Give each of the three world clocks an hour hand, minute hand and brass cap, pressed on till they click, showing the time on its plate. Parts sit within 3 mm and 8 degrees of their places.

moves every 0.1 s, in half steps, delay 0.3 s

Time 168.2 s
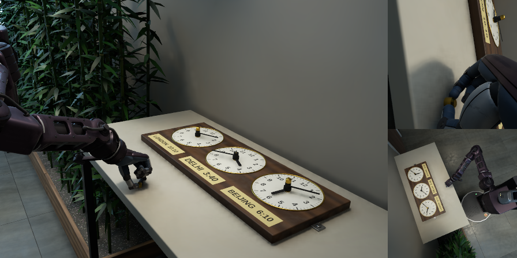C521 R469619450539590482540500592004t514526590i515548591m506537559r492533552l483532547e413552383

hold
R498492502t500505499m500501498r499501499l500501499
R499482504
R503466505
R511452508500498500500
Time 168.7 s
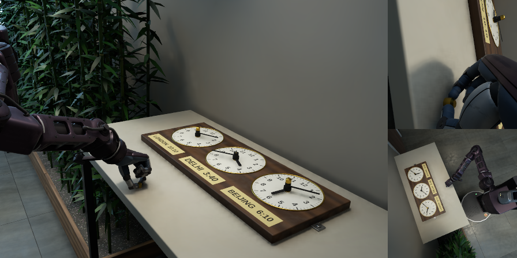C521 R469619450539590482540501592003t515526590i516547592m506537555r492533550l483533545e413552383

R529438518500496500500r500501499l500501499
R550430528500494500500
R572432538500492500500
R585440545500492500500
R595454549500490500500
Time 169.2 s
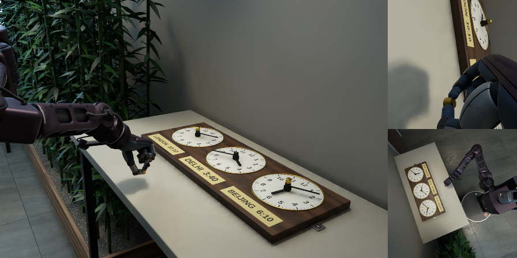C521 R473608452539590483538500592004t514526591i516547592m506538554r492535549l482534544e413550383

R600466552500490500500
R602482554500490500500
R602492554500490498500
R604500554500488498500
R602506552500488498500
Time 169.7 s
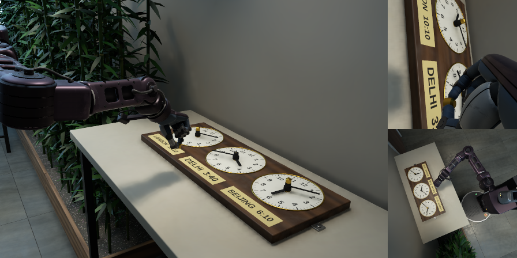C521 R496596464540591487530501595004t514526591i516547592m506538554r492535549l482535544e431546393

R602516552500490498500e568500590
R597526549498490498500e561508597
R582534540498492498500
R562536528498494498500
R537528517500496498500
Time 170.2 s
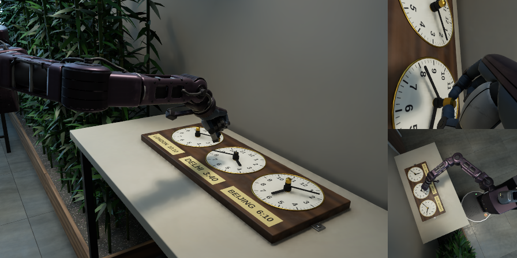C521 R522597477541591491521500598004t514526591i516547592m506538554r492535549l482535544e450545413

R517520507
R504510501
hold
hold
hold
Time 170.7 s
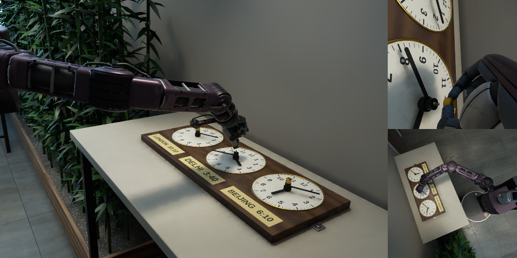C521 R534604483542591493517500599004t514526591i516547592m506538554r492535549l482535544e458550430

hold
hold
R496496499
hold
R496496499
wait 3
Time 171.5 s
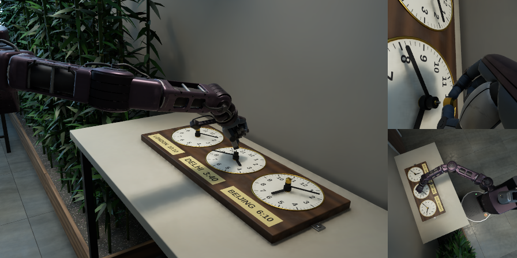C521 R534604483542590493517500599004t514526591i516547592m506538554r492535549l482535544e458550430

R496500501501500496500
R495504503502500488500
R495508503503500486500
R498510502502500490500
R498508502
R498508502
R498506502
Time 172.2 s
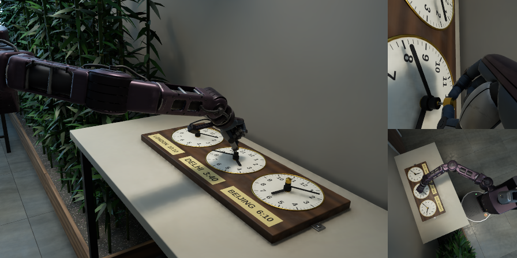C521 R534606483548588494517498599004t514526591i516547592m506538554r492535549l482535544e457551428

hold
hold
hold
hold
hold
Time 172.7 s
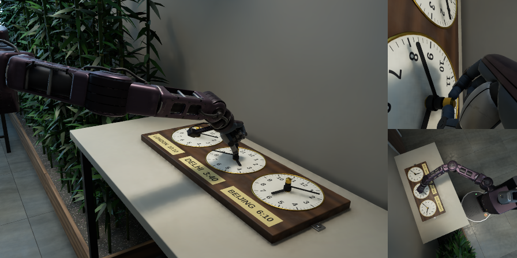C521 R534607483549587494517497599004t514526591i516547592m506538554r492535549l482535544e457552428

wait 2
Rt500503499i500497499
R498500502t500501500i500499500
Rt500498500i500502500
Rt500496500i500504500
Rt500495500i499508499m500500502r500500501l500500501
Rt500497500m500499504l500499503
Rt500501500i499504500m500499506r500498503
Rt500503499m500499505r500499505
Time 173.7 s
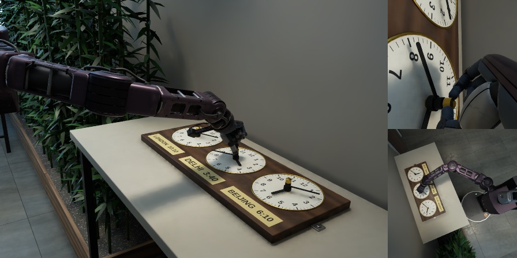C521 R534607483549587494517497599006t514524591i515549592m506538554r492535549l482535544e457552428

R498496502m500500504l500500501
R498494502l500500501
R498488502r500500502l500500501
R496480501l500500501
R497478493l500500501
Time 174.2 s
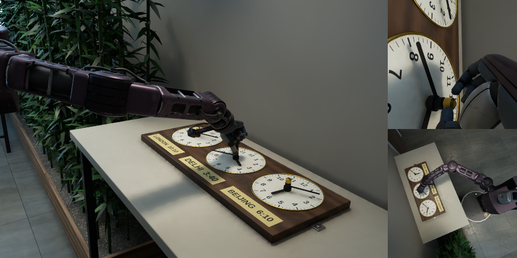C521 R534607483549587494517497599010t514523590i514556592m506536561r492534553l482534547e457552428

R496486479l500500501
R497492475l501499502
R495498483
R497498495
hold
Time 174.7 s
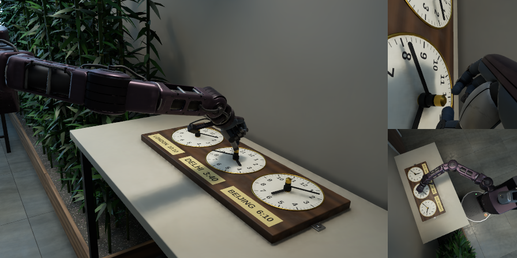C521 R534604482549587494517497599010t514524590i514556592m506537562r492534555l481533548e456551427

hold
R498502500
R498508500
R498512500
R498512502
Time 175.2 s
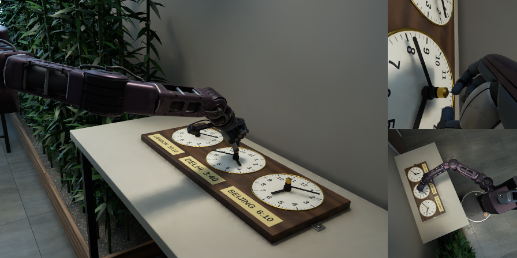C521 R534604479549587494517497599010t514524590i514556592m506537562r492534555l482533550e456551425

R496516501
R496520499i500500501
R496526499
R496528499
R494528499
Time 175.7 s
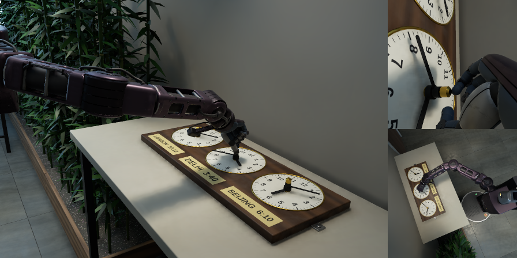C521 R534605479549587495517496599010t514524590i515555590m506537562r492534555l482533550e456552425

R494528499495498503500i499501504
hold
Ri499502505
hold
R494530499i499502506
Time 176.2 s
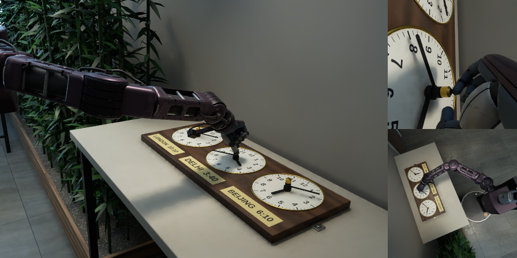C521 R534606480550587496517495598009t514524590i515555589m506537562r492534555l482533550e456553426

R494534499
R494538497i499503506
R494544497
hold
R494544499i499504506
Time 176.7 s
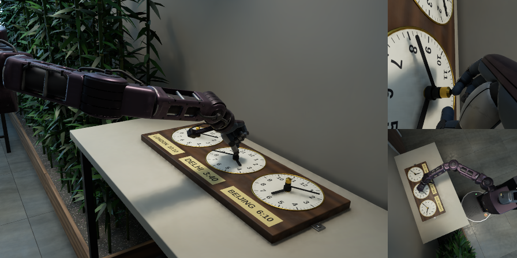C521 R534606480550587496517495598009t514524590i515554590m506537562r492534555l482533550e456553426

hold
hold
R494538499t499489501i497519505e505500507
R494530499t498486502i497522505
R490514498t498489500i497524504
R484494497i497523503
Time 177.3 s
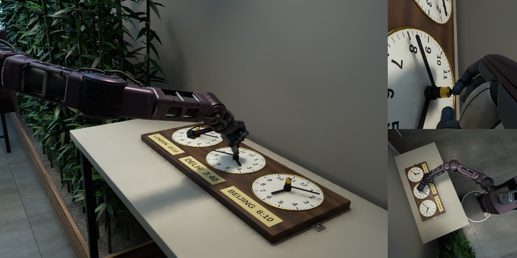C521 R534606479550586497517494598009t514524590i515555590m506537562r492534555l482533550e456553426

R469472490t500499499i498521502
R454446475i501498499
R433442459i501488498
R422448451i501488498
R416456447
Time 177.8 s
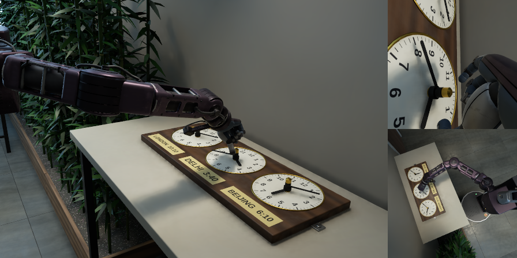C521 R530603477548587495516497599036t512510591i511582593m506537562r492534555l482533550e454549421

R418462450
R425464455i500499500
R434468461
R452474473
R471484482
